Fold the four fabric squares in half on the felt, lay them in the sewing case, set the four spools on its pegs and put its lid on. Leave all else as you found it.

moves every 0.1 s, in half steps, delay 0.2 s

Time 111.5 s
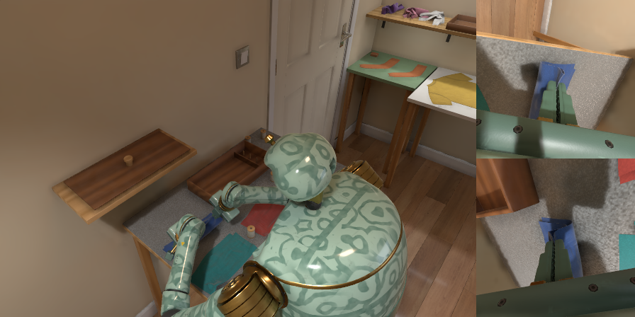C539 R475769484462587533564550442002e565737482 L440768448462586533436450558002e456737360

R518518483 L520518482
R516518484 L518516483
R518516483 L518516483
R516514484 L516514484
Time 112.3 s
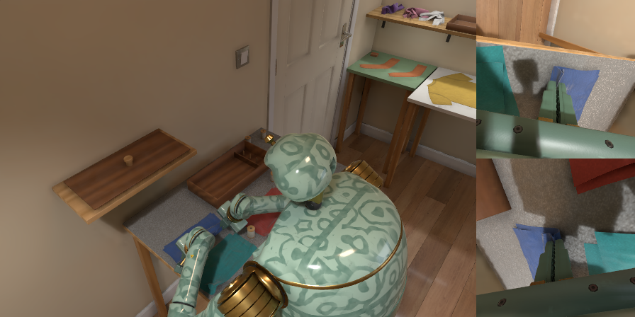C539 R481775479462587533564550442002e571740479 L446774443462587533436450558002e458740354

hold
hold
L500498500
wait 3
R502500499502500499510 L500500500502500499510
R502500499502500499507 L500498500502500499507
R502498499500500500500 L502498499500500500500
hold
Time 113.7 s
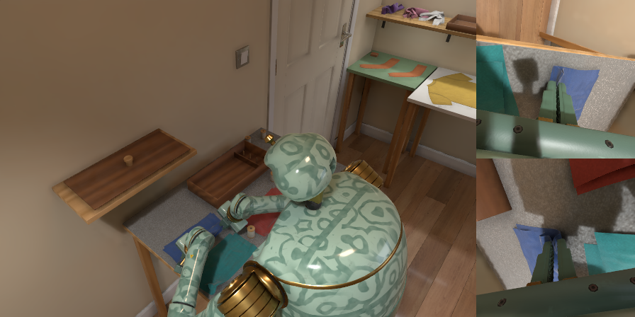C539 R482775479463587533564550442008e571740479 L446774443463587534436450558002e458740354

hold
hold
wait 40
R500500500500500500507 L500500500500500500506
R501498497 L502498499
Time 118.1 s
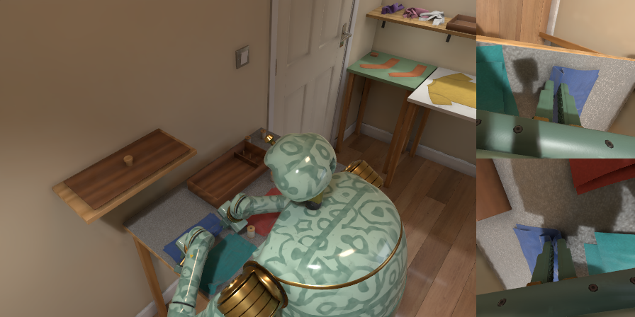C539 R482775479463587533564550442008e571740479 L446774443463587533436450558008e458740354

R503498496500500500507 L504496498500500500507
R503496496 L504496495
R505494497500500500509 L504496495500500500509
R506488494495500496500 L506488494495500496500
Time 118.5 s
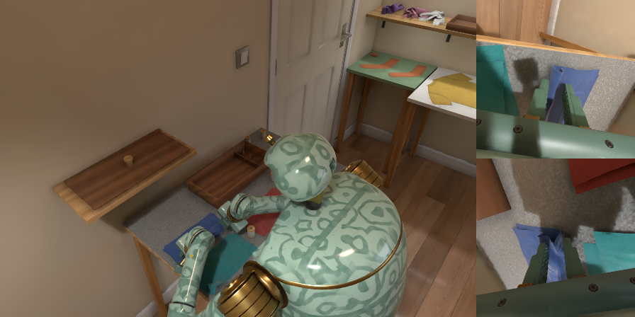C539 R482775478463587533564550442022e571741479 L447774442463587533435450558021e458740353

R510480492492500490509 L507478492491500491510
R510474490487500484500 L509472491487500484500
R511470487482500480500 L510472490482500480500
R510474490479500479500 L510476492479500479500
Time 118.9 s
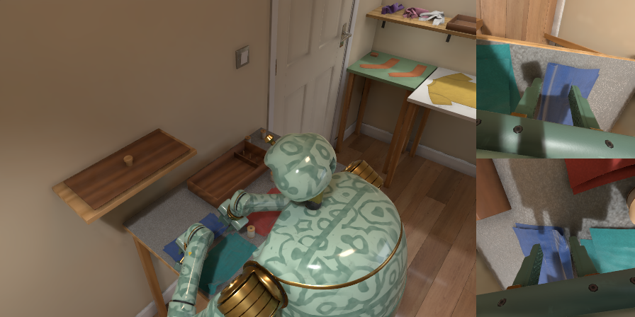C539 R484771477468590528567543439040e568740479 L448770441469591528432458560040e458740356

R506482494479500479503 L507482496479500479500
R504490498480500477500 L504488498479500479500
R501492497480500477500 L501492497479500479503
R500492500478500476500e463464525 L498492501478500478500
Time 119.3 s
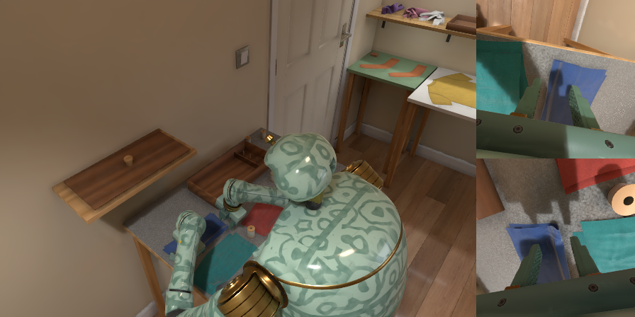C539 R485767476483598515572522435043e561738479 L450766440484598514427478565040e457737364

R498492501478500476500e465452535 L497494504478500476500e469458535
R499494503484502484500e477464529 L498496501484500484500
L499498498493500492500
hold
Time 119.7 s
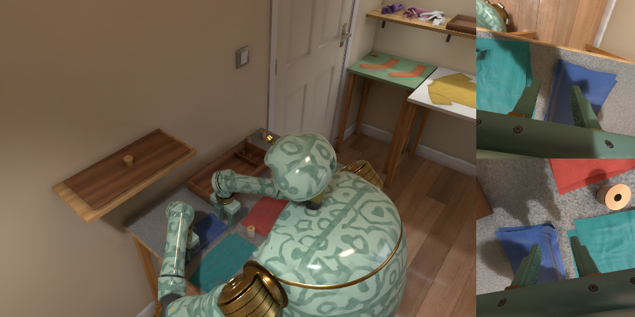C539 R484766476499600501574501433043e554730484 L449765440499600500425499567043e452730370

hold
R500500500
hold
hold
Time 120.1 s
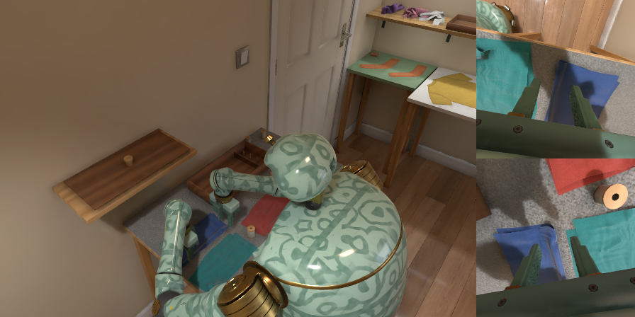C539 R485766476500600500574500433043e554730484 L449765440500600500426500567043e452730370

hold
hold
R487522501501500502500 L493522508503500501500
R472544504504500503500 L485544515505500504500
R475548505505500504500 L487548514
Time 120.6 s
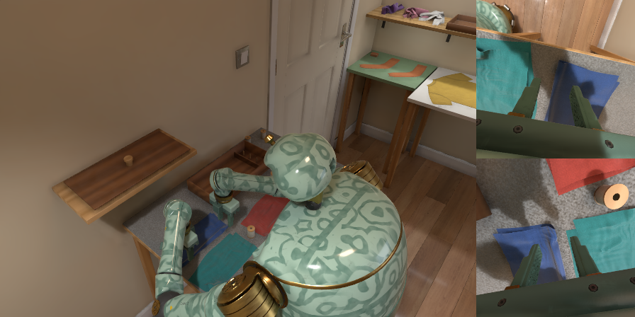C539 R483768476499600500574501433043e553731483 L449767441500600500426499567043e453731371

R481538503 L491538509502500504500
R491530500 L497526506
R497522499 L500520500
R500514500 L500516500
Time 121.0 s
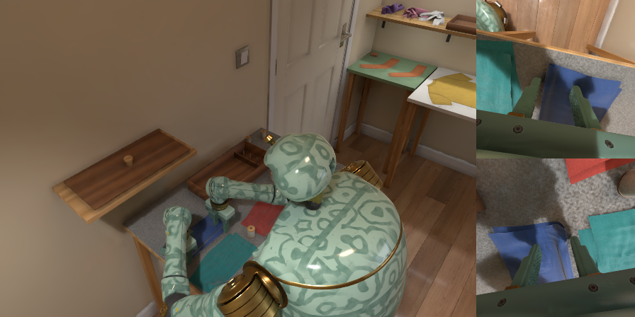C539 R479777476497600502574503433043e552734478 L446775443498600502426497567043e457735371

R500510500 L500510500
L502504499
R502502499
hold
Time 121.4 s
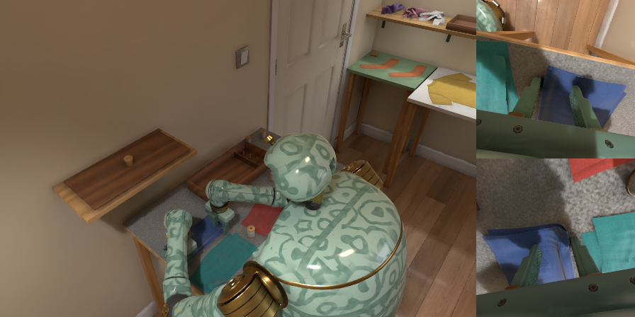C539 R479779476497600502574503433043e552735477 L446777443497600502426497567044e458735371

hold
R501502502500500500496 L498502501500500500495
R497502504500500500492 L496502502499500498491
R496502505 L497502504
R496502505500500500494 L497502504499498498495
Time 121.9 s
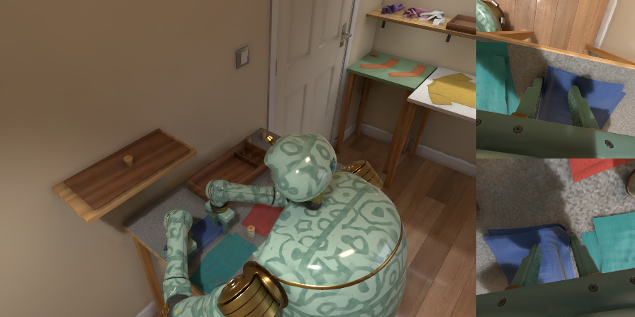C539 R479779477498600502574503433036e552734477 L446777443497600502426496567034e458735371

R496502505 L496502505
R497502504500500500496 L495502503499500498496
R496502505 L496502505
R496502505499500498496 L496502502500500500495
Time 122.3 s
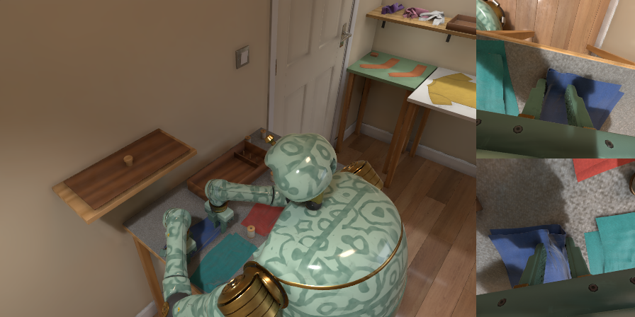C539 R478779477497600502574503433025e551734478 L445777444498600502425497567025e458734372

R496502505 L496502505500500500500
R497502504
L496502502499500498500
R498502501 L498502501
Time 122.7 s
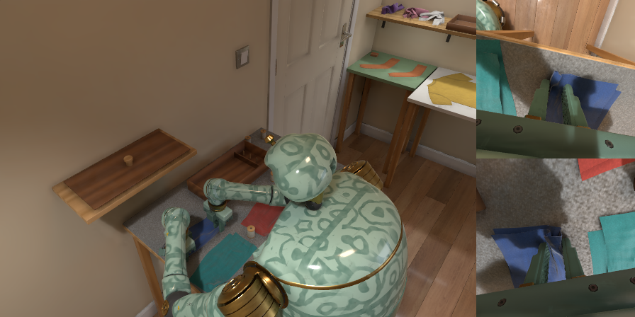C539 R477779478498600501574502433020e550733478 L445777445498600502425498567019e458734373

hold
hold
R497502504497500499495 L496502505499500498495
R494500506 L492502507
R492500507499500498495 L494502506497500499500
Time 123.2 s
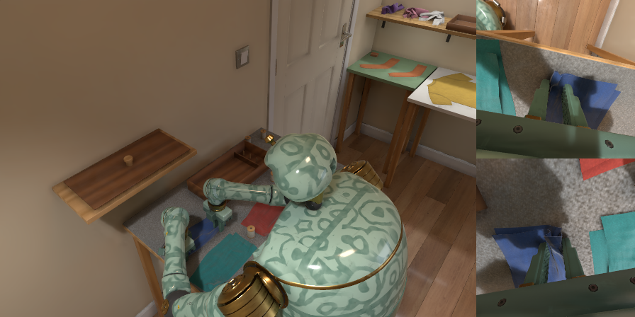C539 R477779478498600501574502433020e549733478 L444777445499600501426498567019e458733374

R496500505499500498500 L496500502497500499495
R497498504499500498497 L496500502
R499496503 L498498501500500500497
R500496500500500500497 L500496500
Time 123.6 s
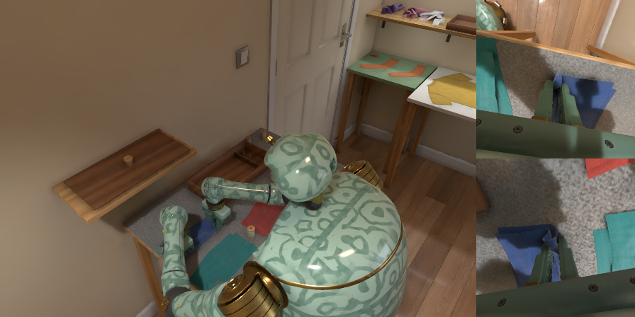C539 R476779479500600500574500433008e548732478 L443777446500600500425500567010e457732376

R502494499 L502494499502500499497
hold
L500498500500500500500
hold
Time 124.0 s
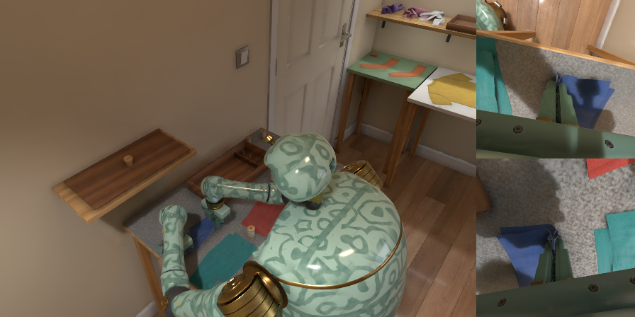C539 R476778480500600500574500433003e548732478 L443777446500600500426500567003e457732375

hold
L500498500500500500504
R499494498501500502500 L500494500501500502500
R498482501503500505500 L498482501505500504500
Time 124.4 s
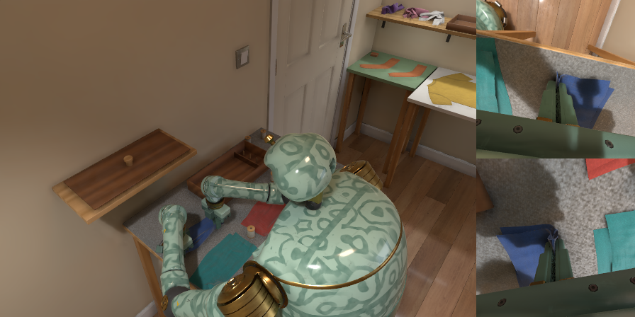C539 R476778480500600500574500433003e548732478 L443777446500600500426500567003e457732376

R498472501506500506500 L496472502506500506500
R498466501506500506500 L496466502506500506500
R499462503507500508500 L497464504507500508500
R499458503507500508500 L499460503507500508500
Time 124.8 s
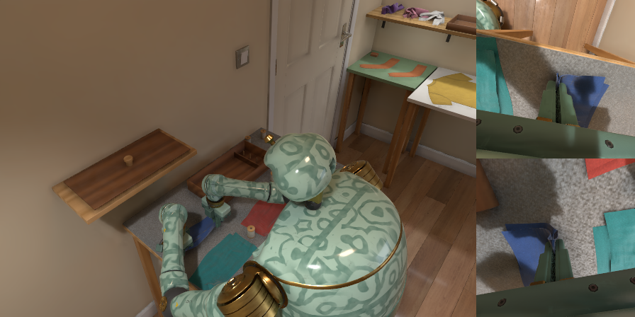C539 R476774480496600503574504433003e549731479 L442772446497600503426496567003e456732374

R500454500507500505500 L498454501506500506500
R500450500507500505500e497490506 L497450499506500506500
R500446500506500506500 L500448500506500506500
R501442497506500506500 L502442499507500508500
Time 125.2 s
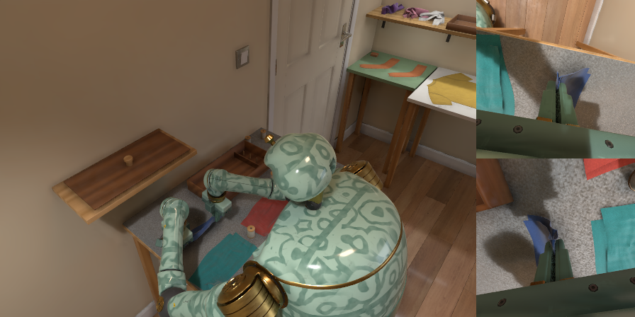C539 R475764480491599508574512433003e549729482 L442763447492599508426489566003e453730373

R504436498507500508500 L502436499507500508500e466466496
R503430496507500508500e498450547 L502432499506500506500e457452496
R505426497506500506500e500426562 L503428496506500506500e450438496
R505422497506500506500e498424554 L504422495506500506500e452434497
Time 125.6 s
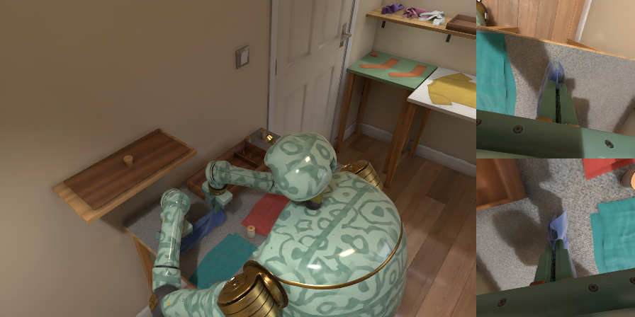C539 R475752480485598512573519434003e549723488 L442750447486598513427481566003e447723373

R505436497505500504500 L504436495505500504500
R504466498 L503466496
hold
hold
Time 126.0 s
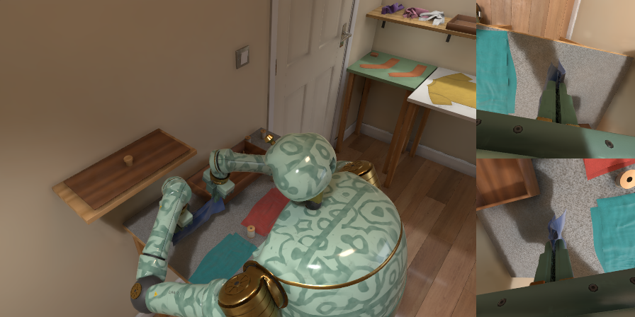C539 R476737480482597517572525435003e548711496 L443736446482597516428476565003e439712372

hold
hold
hold
hold
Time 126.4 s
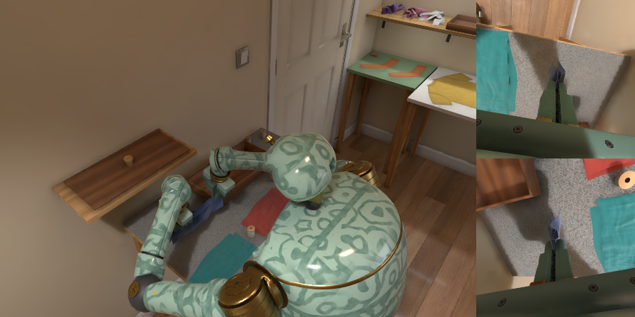C539 R476737480482597516572524435003e548711496 L443736446482597516428476565003e439712372

hold
hold
hold
hold
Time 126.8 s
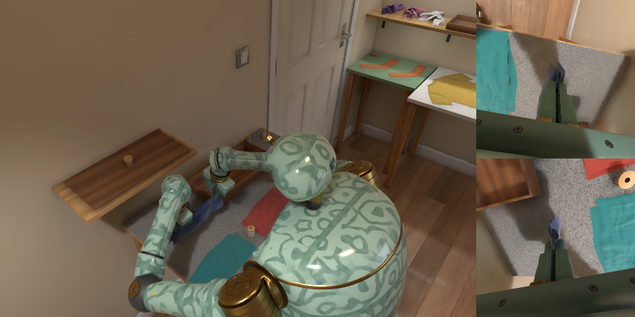C539 R476737480482597516572524435003e548711496 L443736446482597516428476565003e439712372

hold
hold
hold
hold
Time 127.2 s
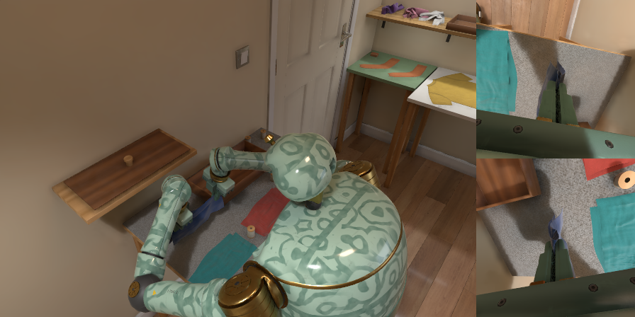C539 R476737480482597516572524435003e548711496 L443736446482597516428476565003e439712372

hold
hold
hold
B500496500
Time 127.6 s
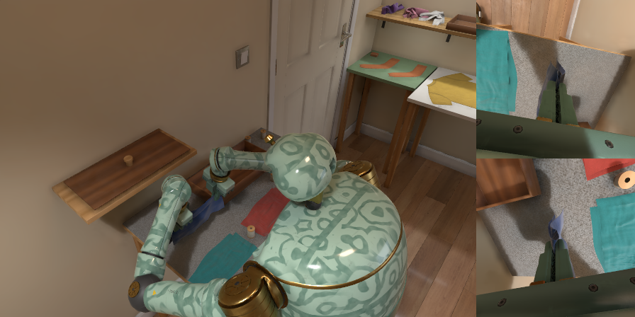C539 R476737480482597516572524435003e548711496 L443736446482597516428476565003e439712372

B501488500
B502478500
R504500503 B503468500
B504459500
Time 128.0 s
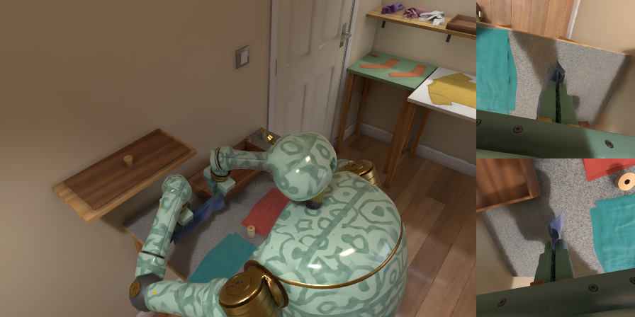C539 R478737482482597516572524435003e551711499 L445736448482597516428476565003e442712376

B504451500
B504444500
B505440501
B506436501
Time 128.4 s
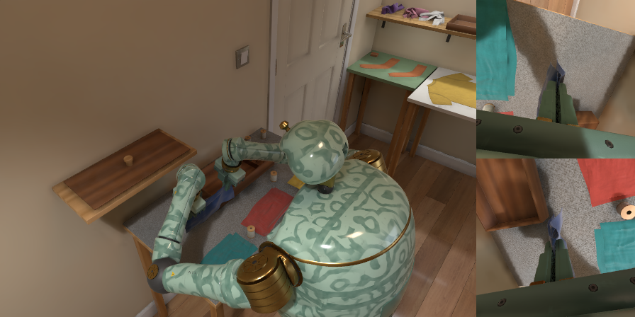C539 R489737497482597516572524435003e563711516 L456736463482597516428476565003e455712392

B506434500
B506434500
B505435500
B505438500
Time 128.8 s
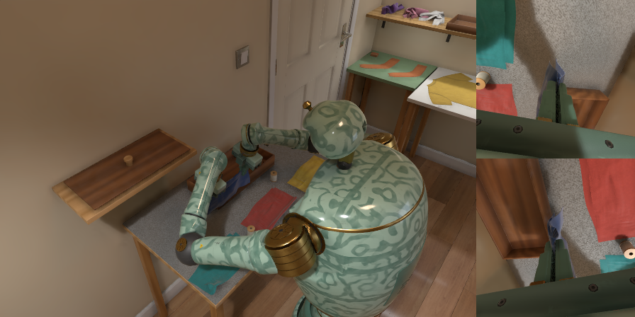C539 R506737519482597516572524435003e580711538 L472736486482597516428476565003e471712415

B505442500
B505448500
B504455500
B503464500
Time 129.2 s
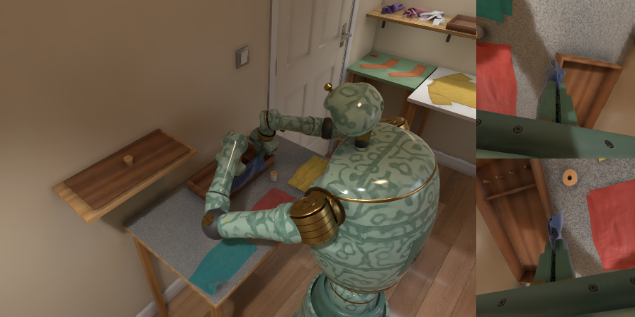C539 R522737540482597516572524435003e595711558 L488736507482597516428476565003e486712435

B502473500
B501483500
hold
hold
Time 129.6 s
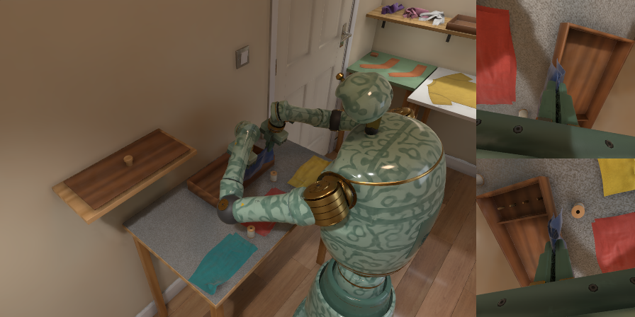C539 R530737552482597516572524435003e602711568 L497736518482597516428476565003e494712445

hold
B500499500
hold
hold
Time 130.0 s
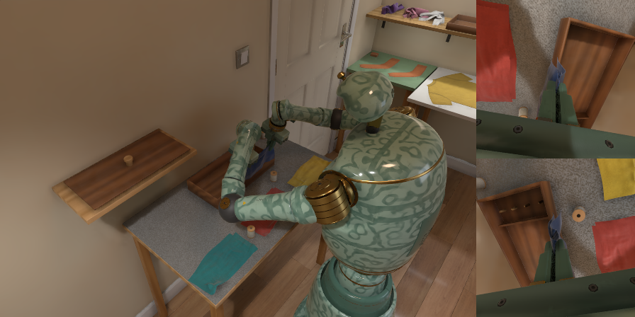C539 R530737552482597516572524435003e602711568 L497736518482597516428476565003e494712445

hold
hold
hold
hold
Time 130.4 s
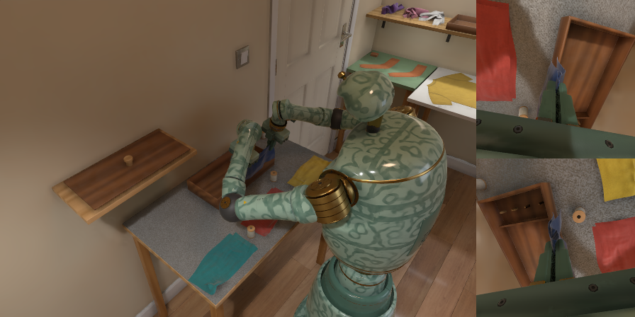C539 R531737552482597516572524435003e603711568 L497736519482597516428476565003e494712445

R473500501505500504500 L474502498505500504500
R445502500508500510500 L445504500508500510500
R435506502509500509500 L435506502508500510500
R437506505509500509500 L438506507509500509500
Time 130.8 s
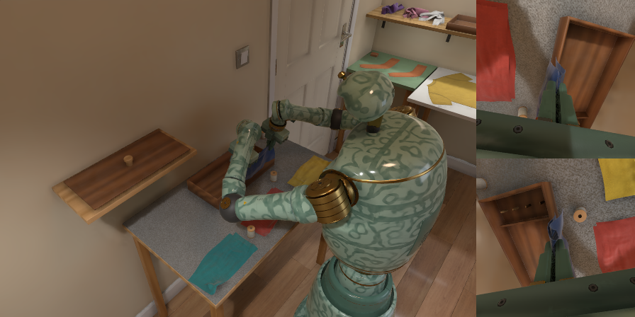C539 R527737553480596518572527436003e599713565 L494737519480596518428473564003e495715443

R440506511509500511500 L441506510510500510500
R444506515509500511500 L445506512509500511500
R450506521509500509500 L450508521508500510500
R451506527509500509500 L454508528507500508500
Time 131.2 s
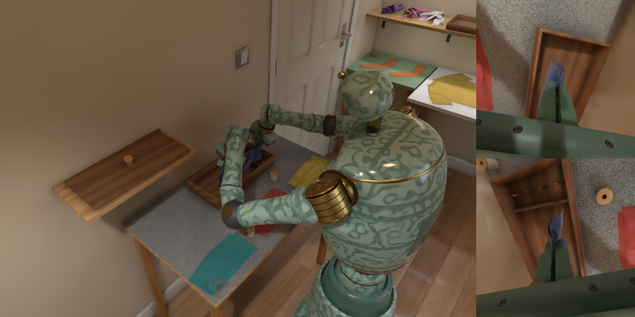C539 R514739554474594523569535437003e592714558 L480738520474594524430465563003e496718442

R453508535508500510500 L455510534507500508500
R454508541508500510500 L456510540508500510500
R451510548508500510500 L454512546509500509500
R449512549508500510500 L451512548508500507500
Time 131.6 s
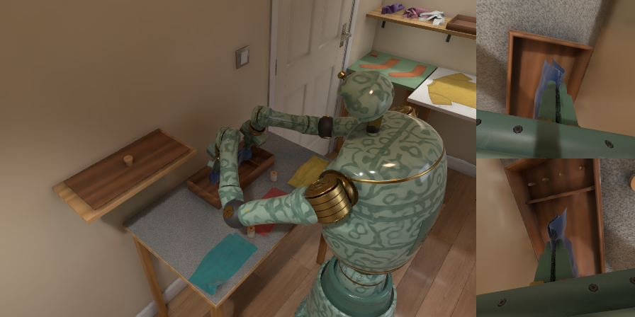C539 R504741559470591527568541439003e589713556 L471740525470591527432459561003e497718444

R453512547507500508500 L453512547507500508500
R457514542507500508500 L459514541506500506500
R466514533506500506500 L469514531505500504500
R477516524 L478516522505500504500
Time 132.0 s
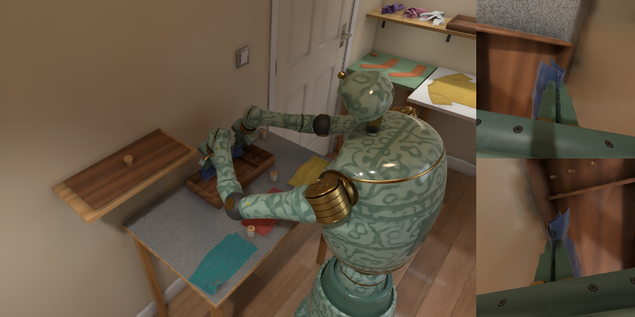C539 R493745569465588532565547441003e583707553 L459744536465588531435453559003e499714452

R487516514 L488518511
R496520505 L497522506
R499524503 L499524503499500498500
R501524502499500498500 L500524500
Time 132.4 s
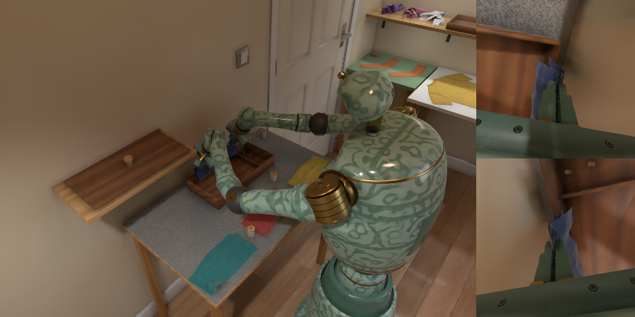C539 R488749574463587533564549441003e580706551 L455748540463587533436450558003e500713454

R500514500 L502514499499500498500
hold
hold
hold
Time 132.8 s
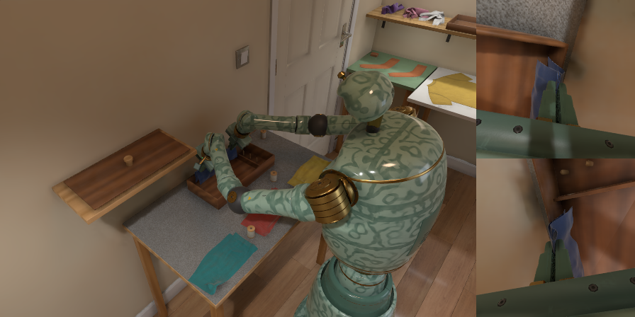C539 R488753574464588533565548441003e580706550 L455752540464587533435452558003e500714455

hold
hold
hold
hold
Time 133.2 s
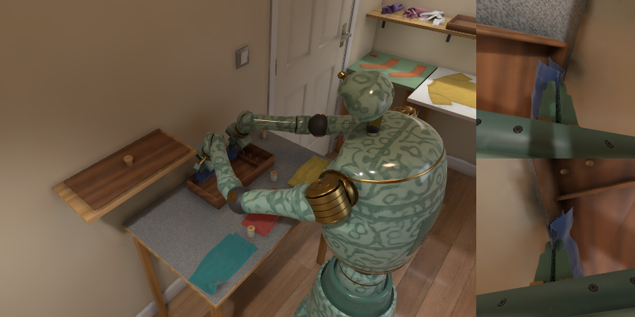C539 R488753574464587533565548441003e580706550 L455752540464587533435452558003e500714455

R501498497
hold
hold
hold
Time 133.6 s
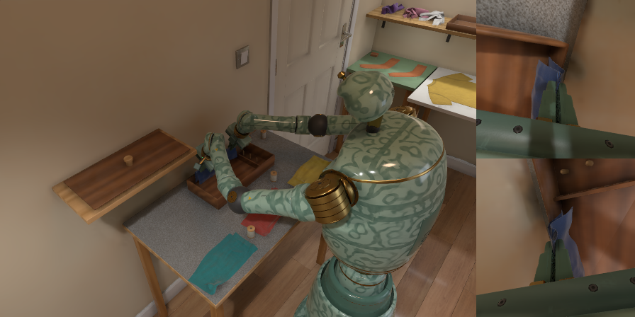C539 R488753574464587533565548441003e580706550 L455752540464587533435452558003e500714455

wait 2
R502506499 L502506499
R504514498 L504514498499500498500
R506520494499500498500 L506520494
R508520493496500497500 L509520491497500499500
R512524489496500497500 L512522489496500497500
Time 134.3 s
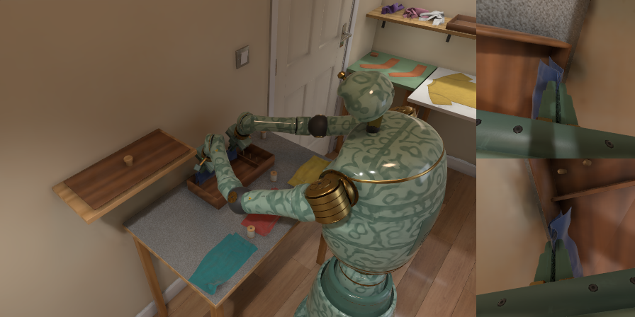C539 R488755573465588532565548441003e580708550 L455755540465588532434452559003e501715455

R517526486496500497500 L517526486495500496500
R522528481497500495500 L522528481495500496500
R524528478494500494500 L524526478494500494500
R525526475493500492500 L525526475493500492500
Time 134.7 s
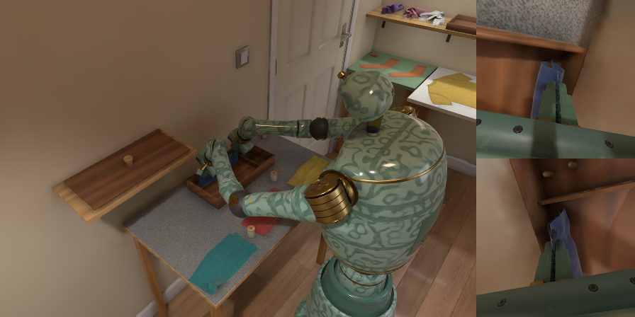C539 R492761570467590530566545440003e582711550 L458760537467590529433456560003e502718453

R526524477493500492500 L526522477494500494500
R522522478494500494500 L524522478494500494500
R521520479495500496500 L521520479494500494500
R520518482494500494500 L520518482494500494500
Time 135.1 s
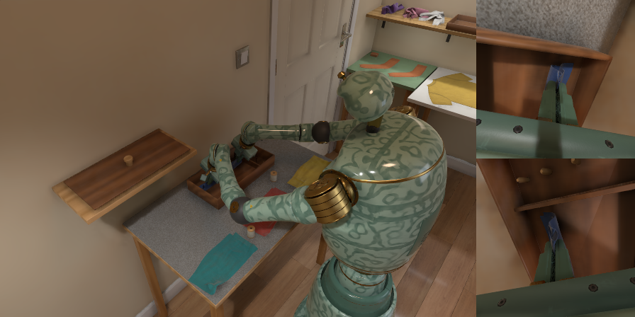C539 R497766566471592526568538438003e585716550 L464766532471592526431462562003e502722449

R520518482494500494500 L520516482495500496500
R520516482494500494500 L520516482495500496500
R520514482495500496500 L520516482494500494500
R518514483495500496500 L518512483494500494500
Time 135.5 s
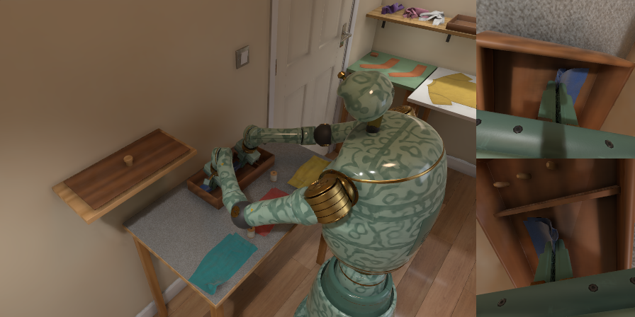C539 R501770562475594522570533436003e587719549 L468770528475594522430467563003e503724447

R516514484495500496500 L516510484497500495500
L510506490498500496500
R504500495499500498500
hold
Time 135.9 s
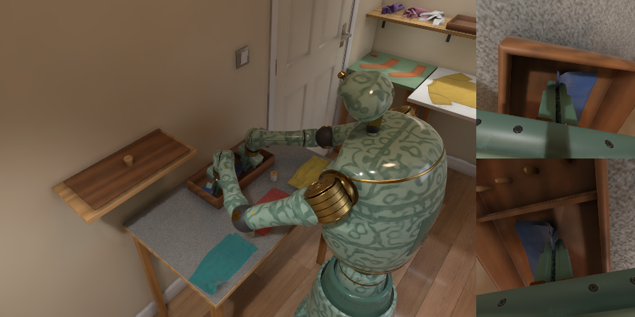C539 R504773559478595520571530436003e589721549 L471772525478596520429471564003e504726445

hold
R500500500
R500500500500500500506 L502498499500500500510
R502498499 L502498499500500500505
R502496499500500500506 L502498499500500500508
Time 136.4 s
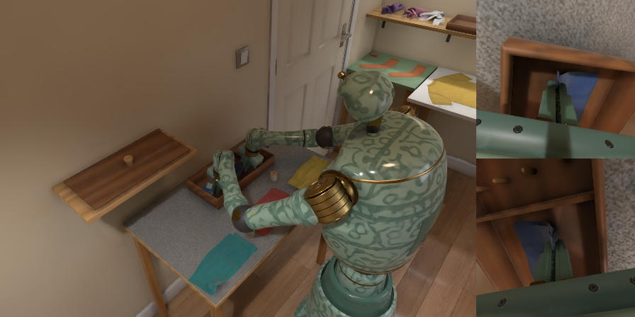C539 R504773559478596520571529436005e588721549 L471772525479596519429471564003e504726445

R504496498 L501496497
R504496498499500498507 L503496496499500498508
R504496495 L504494495
R504490495496500497503 L507490496497500499503
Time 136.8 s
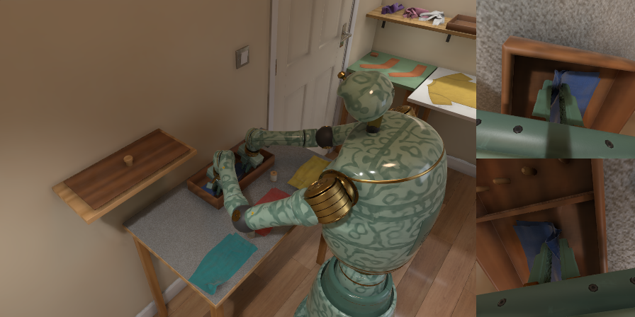C539 R505773559478596519571529436021e589721549 L471772525479596519429471564020e504726445

R508482493495500496500 L508482493495500496500
R512470489494500494503 L510470490494500494503
R515462485493500492500 L513462486494500494500
R515458485493500492507 L515458485494500494507
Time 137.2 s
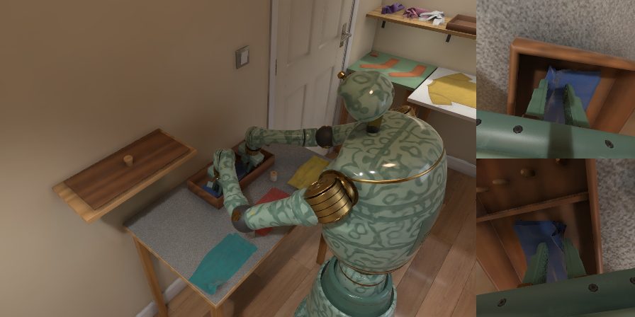C539 R506770558481597517571525435027e588720550 L473769524481597517428475565026e503725445

R516458484494500494500 L516458487494500494500
R517460486495500496507 L517460486495500496507
R518460483 L518458483495500496500
R515466485498500496500 L515464485
